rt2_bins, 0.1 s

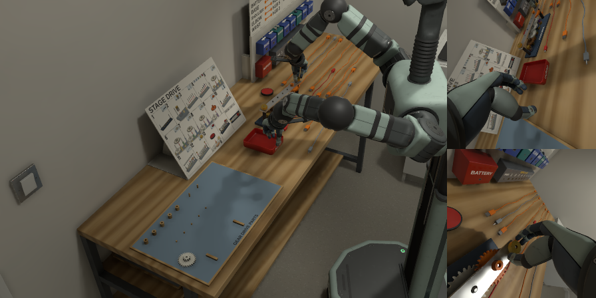R 409 -505 102, 0 0 -100, -35 -94 0, 28, tips 13 19 104, 20 60 105, 5 60 105, -8 34 55. L 494 -21 138, 0 0 -100, -46 89 0, 36, tips 13 -15 104, 20 -63 105, 6 -64 105, -9 -34 56. Base. Camera 450 1387 1203, 12 -78 -62, -99 -11 -7

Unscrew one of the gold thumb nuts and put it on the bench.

0 128 128 127 128 128 88 167 128 128 128 128 128 128 128 128 128 128 128 128 128 128 128 128 128 128 140 128 128 128 128 128 128 128 128 128 128 128 128 128 128 128
